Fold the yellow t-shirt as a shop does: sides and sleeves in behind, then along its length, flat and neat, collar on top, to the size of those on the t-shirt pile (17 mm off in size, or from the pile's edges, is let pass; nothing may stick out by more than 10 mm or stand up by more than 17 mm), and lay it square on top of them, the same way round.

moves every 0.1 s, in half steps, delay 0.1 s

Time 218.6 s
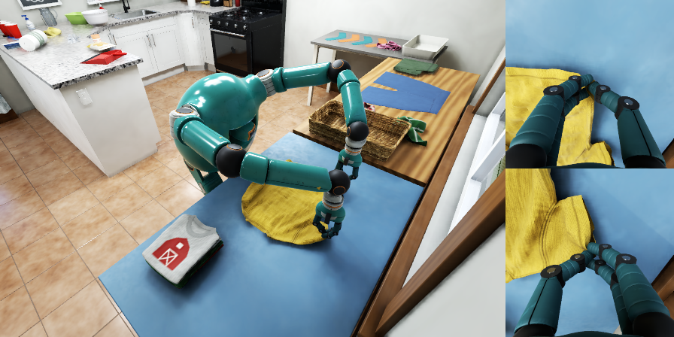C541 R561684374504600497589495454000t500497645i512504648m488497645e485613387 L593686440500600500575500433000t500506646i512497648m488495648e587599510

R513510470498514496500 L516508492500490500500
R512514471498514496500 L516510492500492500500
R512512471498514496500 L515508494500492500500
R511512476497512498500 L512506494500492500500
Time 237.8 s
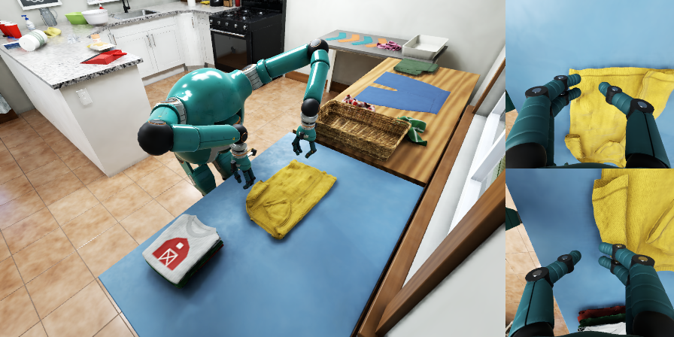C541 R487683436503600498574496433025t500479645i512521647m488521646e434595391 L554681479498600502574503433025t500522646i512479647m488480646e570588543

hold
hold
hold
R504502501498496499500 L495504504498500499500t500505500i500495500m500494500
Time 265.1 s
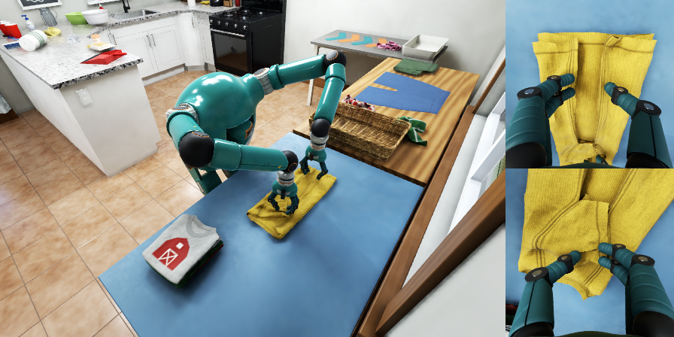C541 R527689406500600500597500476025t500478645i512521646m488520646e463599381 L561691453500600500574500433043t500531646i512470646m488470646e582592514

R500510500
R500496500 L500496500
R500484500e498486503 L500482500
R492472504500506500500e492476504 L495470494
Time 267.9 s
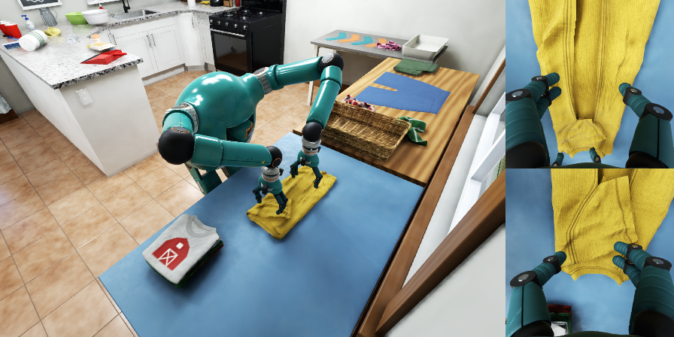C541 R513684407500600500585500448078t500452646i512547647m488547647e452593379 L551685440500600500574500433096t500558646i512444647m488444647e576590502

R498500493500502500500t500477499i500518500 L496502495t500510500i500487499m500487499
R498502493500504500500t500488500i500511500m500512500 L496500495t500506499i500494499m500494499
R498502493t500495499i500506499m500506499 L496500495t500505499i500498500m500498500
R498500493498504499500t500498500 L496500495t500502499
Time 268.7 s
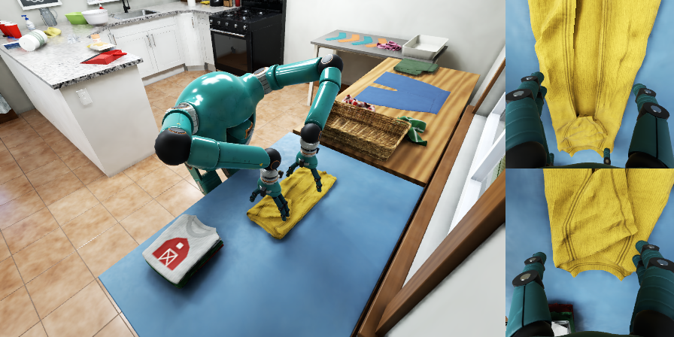C541 R512684404500600500583500444126t500425646i512574646m488574646e450594379 L549685438500600500574500433126t500575645i512426647m488426647e575590500

R499500492500504500500 L495502496
R498500493500504500500 L495502496
R498502493 L496500495
R499502492500504500500 L496500495
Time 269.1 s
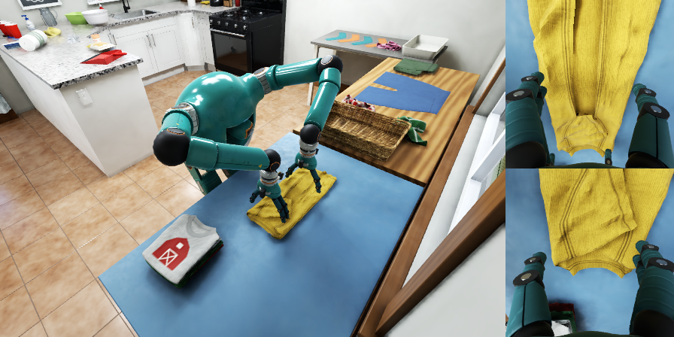C541 R512684403500600500582500442126t500425646i512574647m488574647e449594378 L548685437500600500574500433126t500575645i512426647m488426647e574591499

R499500492500504500500 L496500495
R498500493500504500500e496492502 L496500495
R498500493500504500500 L495500494
R498500493 L495500496
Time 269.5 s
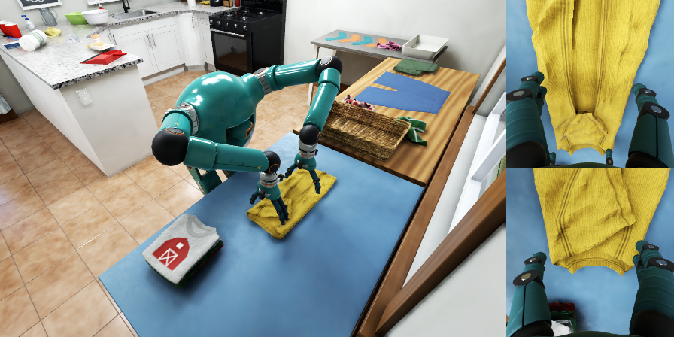C541 R512685401500600500580500440126t500425646i512574647m488574647e448594378 L547686436499600500574500433126t500575645i512426647m488426647e574591498

R496500492500504500500 L496500495
R496502492 L495502496
R499502492500504500500 L495500496
R498500493 L496500495
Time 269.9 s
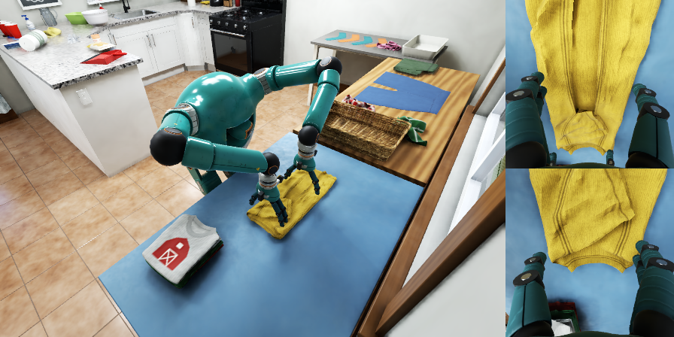C541 R511685399500600500578500438126t500425646i512574647m488574647e447594378 L546686435500600500574500433126t500575645i512426647m488426647e573591497

R498500493500504500500 L496500495
R498500493 L495502496
R498500493500504500500 L496500495
R498500493 L496500495
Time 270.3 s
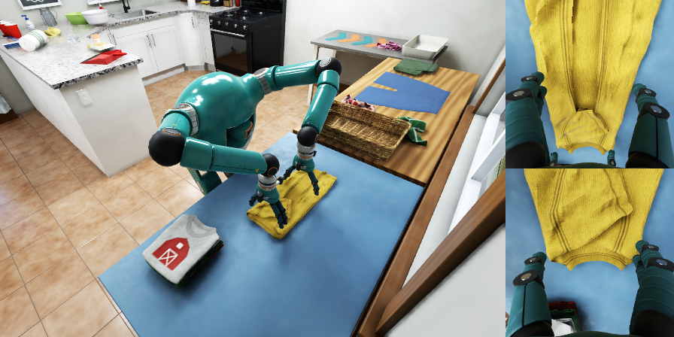C541 R511685398500600500576500435126t500425646i512574647m488574647e446594378 L545686434500600500574500433126t500575645i512426647m488426647e572592496

R499502494500502500500 L496500495
R499502494500502500500 L495500496
R499500494500504500500 L497500498
R499500494 L497500498
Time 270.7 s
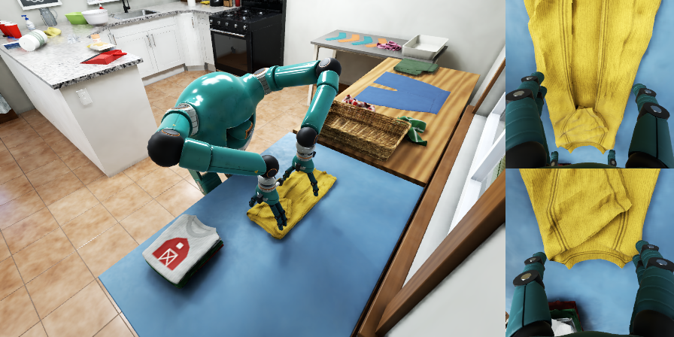C541 R511685396500600500575500434126t500425646i512574647m488574647e445594378 L545686433499600500574500433126t500575645i512426647m488426647e572592495

R498500496 L498500496
R498502496500502500500 L498502496
R500512497 L498512499
R500524500 L498524499
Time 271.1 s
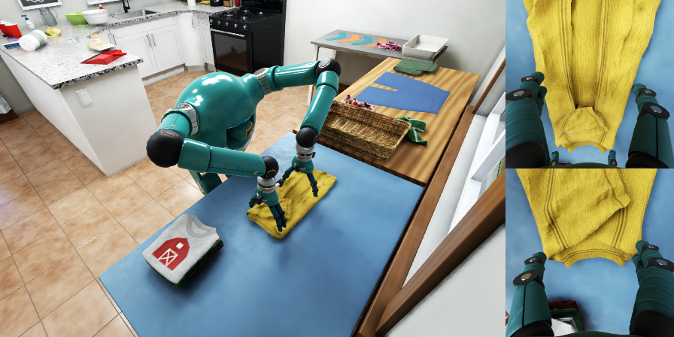C541 R510685395500600500574500433126t500425646i512574647m488574647e445594377 L544686433499600500574500433126t500575645i512426647m488426647e572592494

R500530500 L500528500
R500530500 L500526500
R500526500 L500524500
R499520502 L502520501
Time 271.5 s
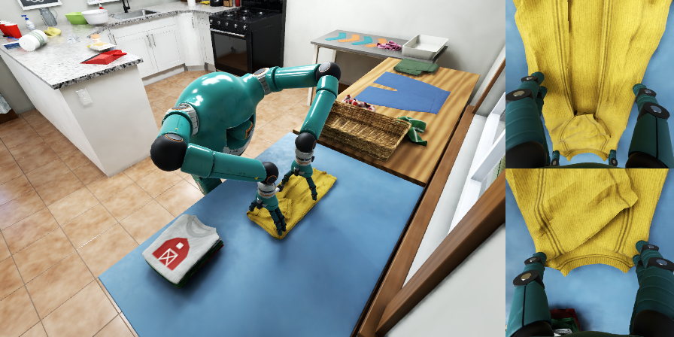C541 R510691395500600500574500433126t500425646i512574647m488574647e446597377 L544692433499600500574500433126t500575645i512426647m488426647e572595493

L502512501
R500504500
hold
hold
hold
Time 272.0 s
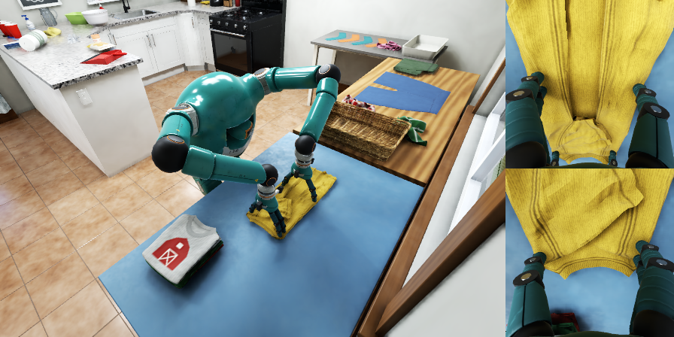C541 R510693396500600500574500433126t500425646i512574646m488575646e447598377 L544694433499600500574500433126t500575645i512426647m488426647e572597492

R500490500 L500488500
R502478501 L502476501
R510470510 L508470509
R519472522e520482510 L518472519
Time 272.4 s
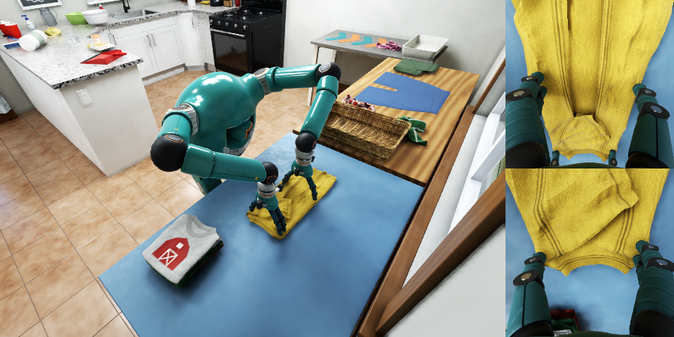C541 R511690396500600500574500433126t500425646i512574647m488574647e446597377 L544691433500600500574500433126t500575645i512426647m488426647e572595493

R527482528 L525484527e512480530
R528496529 L527498528
R525514524 L520514523
R517528518 L515528517
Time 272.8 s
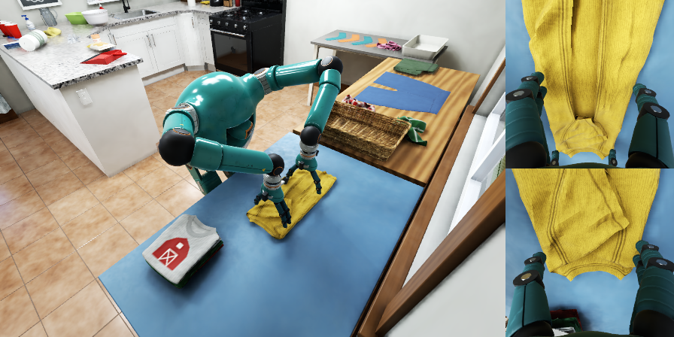C541 R516688402500600500574500433126t500425646i512574647m488574647e452595379 L549688438500600500574500433126t500575645i512426647m488426647e574592499

R508530509 L508532509
R502526501 L503526502
R498516499 L500516500
R498504499 L500504500
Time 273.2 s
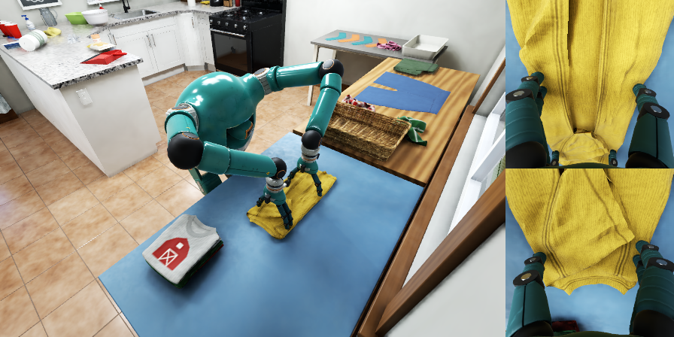C541 R517693403500600500574500433126t500425646i512574646m488574647e456598379 L551694440500600500574500433126t500575645i512426647m488426647e576595499

R498492499 L500490500
R502480501 L502478501
R510472510 L508470509
R519470522 L518470519
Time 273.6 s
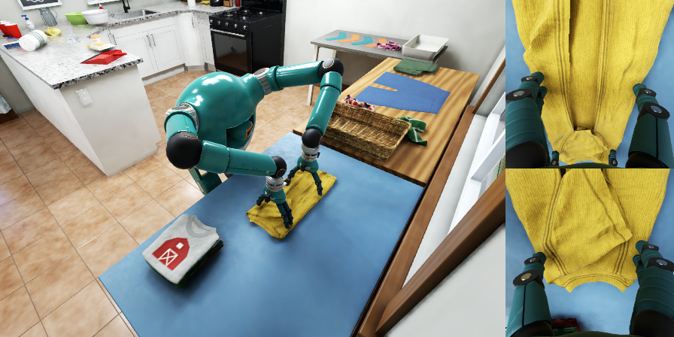C541 R518690404500600501574500433126t500425646i512574646m488574647e456597379 L552690441500600500574500433126t500575645i512426647m488426647e577593501

R527480528 L525482527
R530494530e539492518 L527496528
R523514525e539502515 L523514523
R515526517 L515526517
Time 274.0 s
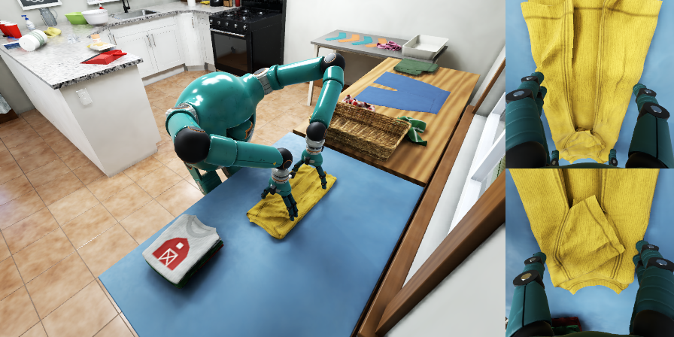C541 R523688410500600500574500433126t500425646i512574646m488574647e461595382 L556688446500600500574500433126t500575645i512426647m488426647e579591507

R507530508500500500500 L507530508
R502528501 L502528501
R500516500 L500516500
R500504500
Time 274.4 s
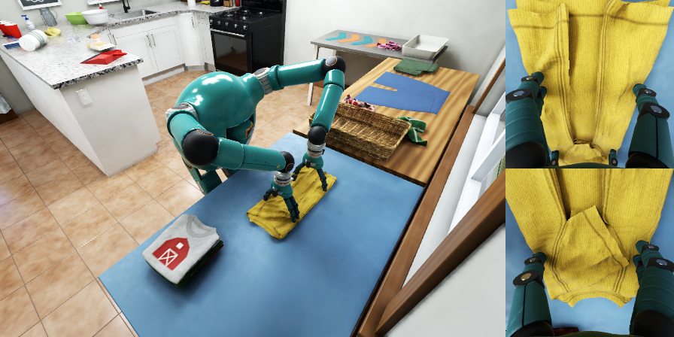C541 R524693411500600500574500433126t500425646i512574646m488574647e465598383 L558694447500600500574500433126t500575645i512426647m488426647e580594507

R498492499 L500490500
R502480501 L502480501
R510472510 L508470509
R520470520 L517470521
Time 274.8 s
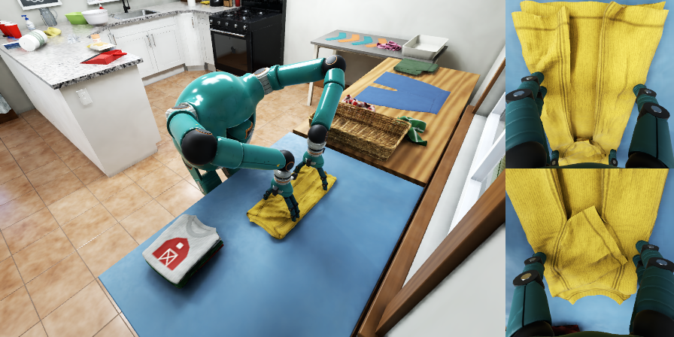C541 R525691411500600500574500433126t500425646i512574646m488574647e465597383 L558691447500600500574500433126t500575645i512426647m488426647e580593508

R527480528 L525480527
R528494529 L527496528
R522514524 L523514523
R515526517e527508513 L515526517
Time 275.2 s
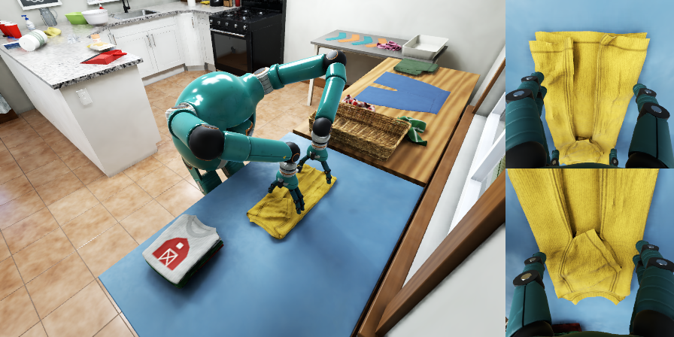C541 R530687417500600500574500433126t500425646i512574646m488574647e469596385 L563688453500600500574500433126t500575645i512426647m488426647e582591515

R507532508e521510509 L507530508e501508496
R503526502e512516501 L502528504
R500514500e503506500
R499506502e500500500
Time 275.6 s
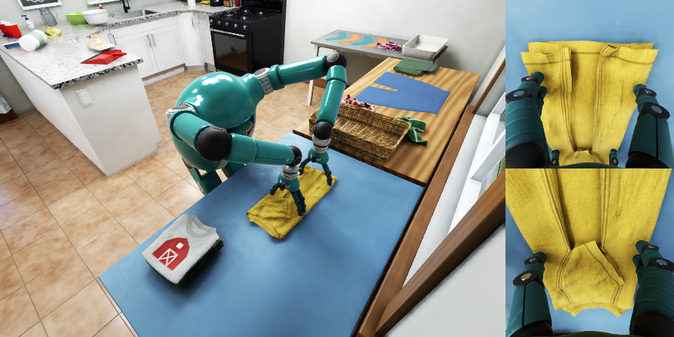C541 R531693419500600500574500433126t500425646i512574646m488574647e474598387 L565694455500600500574500433126t500575645i512426647m488426647e583593515

R500492500e497494500 L500492500
R502480501e497494500 L502478501
R510470510e504484508 L508470509
R517472521e515488514 L515470519
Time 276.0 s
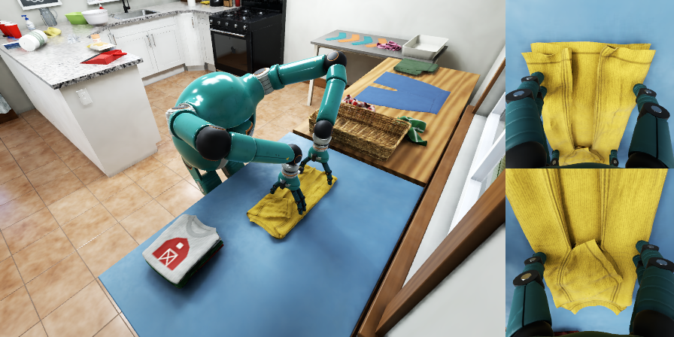C541 R532690419500600500574500433126t500425646i512574646m488574647e473598387 L565691455500600500574500433126t500575645i512426647m488426647e583592516

R527482528 L522482527
R528494529 L525496527
R523512523 L520514523
R515526517 L512526517
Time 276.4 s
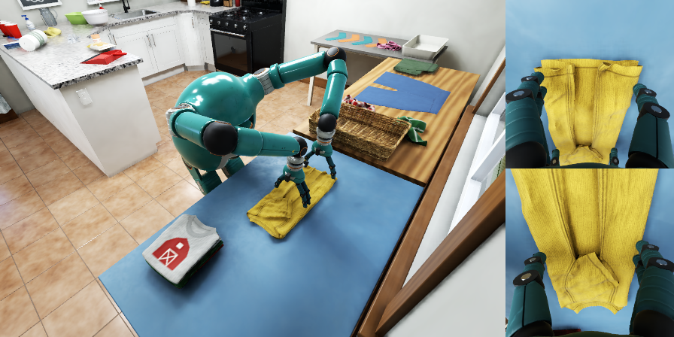C541 R537688425500600500574500433126t500425646i512574646m488574647e478596390 L570688460500600500574500433126t500575645i512426647m488426647e584590523

R508530509 L507530508
R503526502 L503526502
R500516500 L500516500
hold
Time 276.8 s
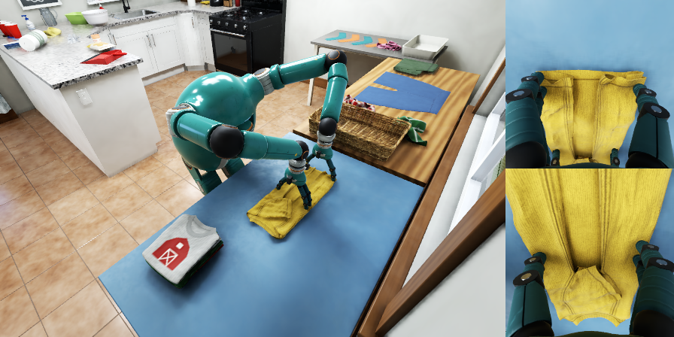C541 R539693427500600501574500433126t500425646i512574646m488574647e481600392 L571694462500600500574500433126t500575645i512426647m488426647e585593524

hold
R498504499
Lt500500501
hold
R500502500t500505500i500495500m500495500 L500500500t500495501i500504500m500504500
R500492500t500513500i500488500m500488500 L500490500t500488500i500512500m500512500
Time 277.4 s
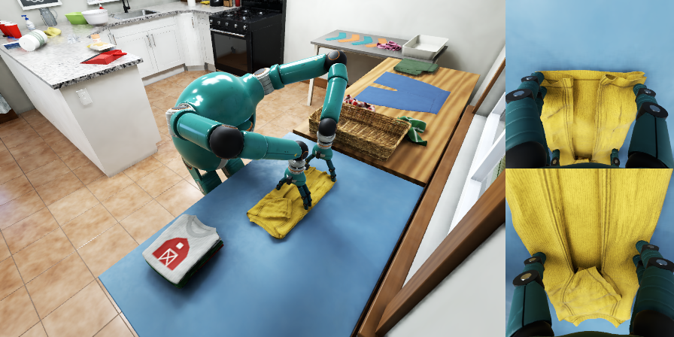C541 R538693427500600500574500433126t500424645i512574646m488574647e481600392 L571694462500600500574500433126t500575646i512426647m488426647e585594523

R500480500500498500500i500488500m500488500 L501478498
R499470502500494500500t500511500i500488500m500488500 L502470497500506500500t500490499i500511499m500511499
R501466506500490500500t500507500i500489500m500489500 L505468496500514500500t500493499i500510499m500511499
R503466512499486502500t500506500i500488500m500489500e501480508 L509468494500518500500t500494500i500511500m500511500
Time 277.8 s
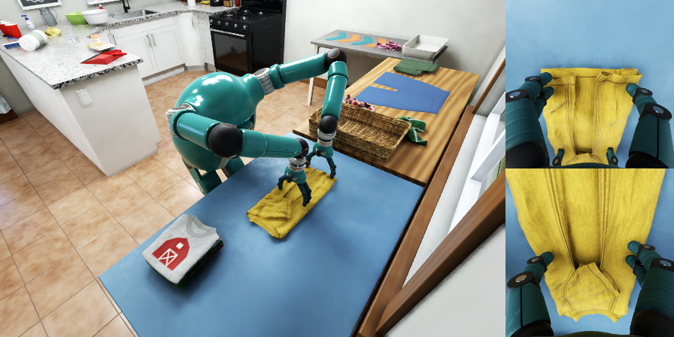C541 R538690427500600500575500434107t500437646i512562647m488562647e480598392 L571690462500600500573500432108t500563646i512438647m488438647e585592525

R505468516499482502500t500505500i500488500m500488500e504480511 L513472493500522500500t500494500i500512500m500512500
R505476519500478500500t500506500i500488500m500489500e507488510 L514480491498524499500t500494500i500513500m500513500
R505488519502476501500t500507500i500488500m500488500e508496509 L514490491498524499500t500493500i500512500m500512500
R504496521500474503500t500508500i500488500m500488500 L512498494500526500500t500492500i500512500m500512500
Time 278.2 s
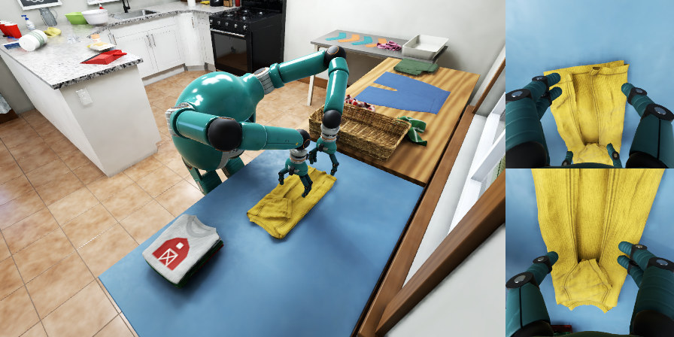C541 R539683430500600500583500445087t500444646i512548647m488548647e481595393 L573684460500600499561499421087t500556646i512452647m488452646e585590526

R507494520500474500500t500509500i500488500m500488500 L512498494500528500500t500491500i500512500m500512500
R505496519500472500500t500509500i500488500m500488500 L512500494500526500500t500491500i500512500m500512500
R505498519499472502500t500509500i500495500m500495500 L510500493500526500500t500491500i500505500m500505500
R507498520499472502500t500509500i500495500m500495500 L510500493498528499500t500491500i500505500m500505500
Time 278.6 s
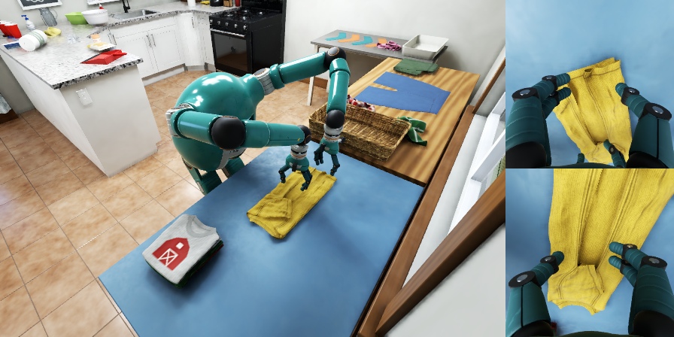C541 R540682434499600500593501462064t500454646i512534647m488535647e483595395 L576684459500600499545499411063t500546646i512466647m488466646e585592527

R506498522502472501500t500511500m500497500 L512500494498528499500t500489500i500503500m500503500
R506498522502472501500t500504500i500499500m500499500 L512500494500526500500t500496500i500501500m500501500e499500494
R506498522500472500500t500510498i500491498m500490498 L512500494500526500500t500491498i500509498m500509498
R507500523500472500500t500504500i500499500m500498500 L512500494498528499500t500497500i500501500m500501500
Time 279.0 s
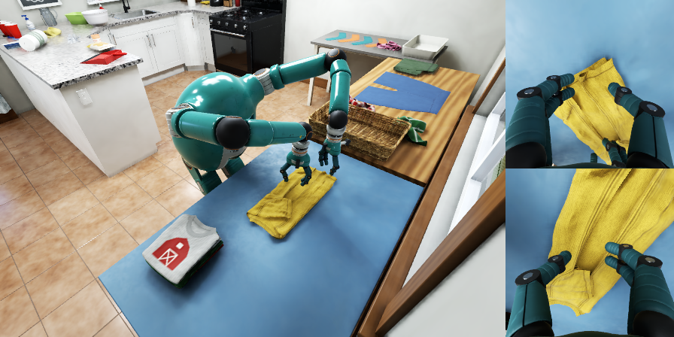C541 R542681440498600500599502485049t500465646i512530647m488531647e487596398 L579684457500600499523499403049t500536646i512470647m488470647e586593526

R506500525500472503500t500508498i500495499m500495499 L512502494498528499500t500495500
R509498524500474503500t500501501i500503501m500503501 L512500494499526502500t500492499i500504500m500504500
R509500524500472500500e517500518 L511500496500526500500t500498500i500498500m500498500
R509500524500472500500t500499501 L511500496500528500500
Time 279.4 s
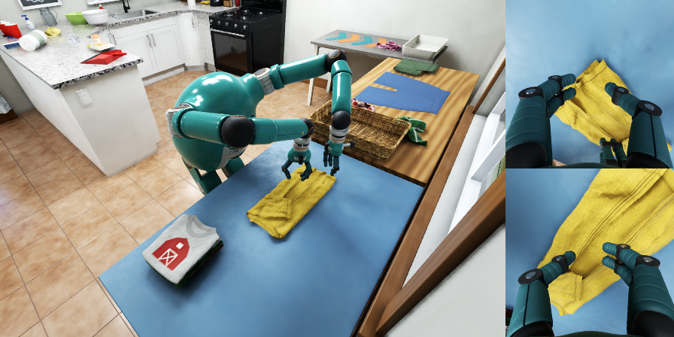C541 R543681444497600499600503503038t500471645i512526646m488526646e489598400 L581684456499600498505498400040t500530645i512472646m488472646e586594526

R508500526500472500500 L511500496500528500500
R511500526500472500500 L511500496498526499500
R512500527499472502500 L511500496498526499500
R515498529499474502500 L508500496500528500500
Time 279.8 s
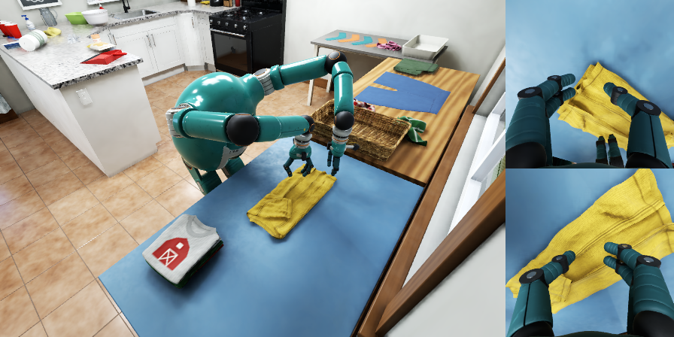C541 R545681450498600498597503524042t500470646i512529647m488529647e493598404 L583684455499600498485498401041t500530645i512471646m488471646e587596526

R517500531502476501500 L508500496500528500500
R519502535502476501500 L508500496500528500500
R522502540500476500500e524506534 L507500498499526502500
R528504546500476500500e530508543 L506500499499526502500
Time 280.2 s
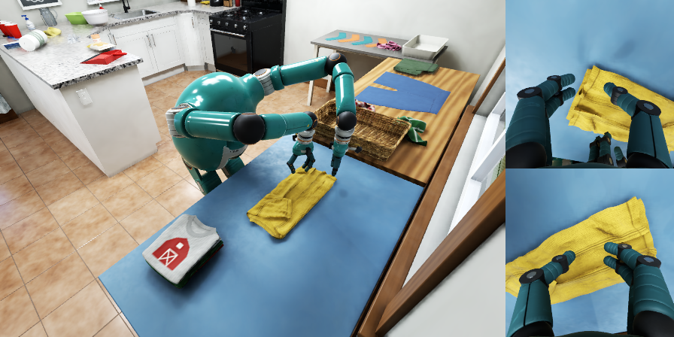C541 R548681456497600498591504542042t500470646i512529647m488529647e497600409 L585684454498600498465497406042t500530645i512471646m488471646e587597526

R532504547500478500500e530512546 L507500498498528499500e500500500
R530506546500478500500e530518546 L504502498498528499500
R532504544500478500500e526516545 L502498497498528499500
R528510542500478500500e523518543 L503502500500526500500
